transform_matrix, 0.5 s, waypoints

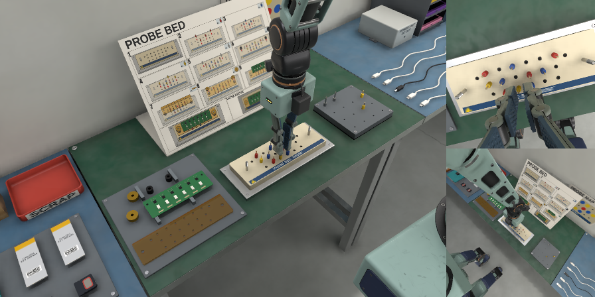R 445 16 76, 0 0 -100, 7 -100 0, 12. Base. Camera -8 411 690, 61 -32 -72, -51 -86 -5
matrix: 0.998 0.065 0.000 0.445 0.065 -0.998 -0.002 0.016 0.000 0.002 -1.000 0.076; gripper: 0.012
base: 0.000 0.000 0.000

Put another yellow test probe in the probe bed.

matrix: 0.998 0.064 0.001 0.464 0.064 -0.998 -0.002 -0.178 0.001 0.002 -1.000 0.093; gripper: 0.020
